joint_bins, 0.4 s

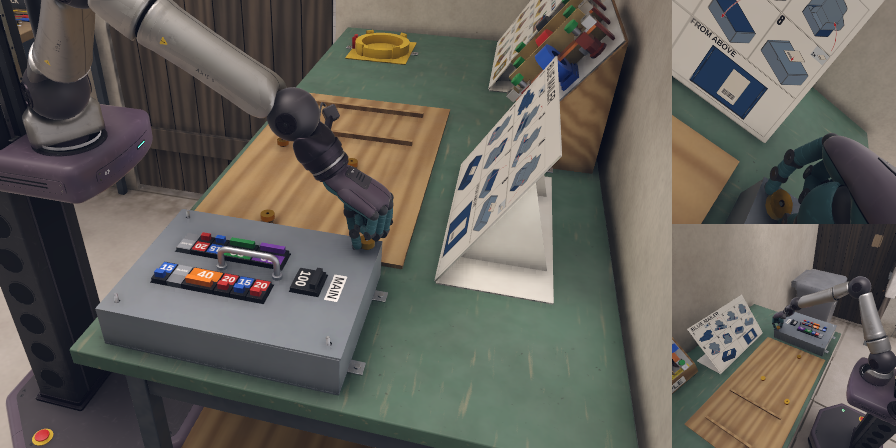R joints 34 45 30 82 -27 23 3, 680 -118 87, 0 0 -100, 100 0 0, 0, tips 1 35 124, 29 57 124, 7 44 69, -10 42 61, -21 41 56. Torso joints 670. Base. Camera 845 -919 672, -21 80 -56, 96 26 1

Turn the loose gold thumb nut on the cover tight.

128 128 128 128 128 128 128 0 131 128 126 126 129 128 128 128 128 128 128 128 128 128 128 128 128 128 128
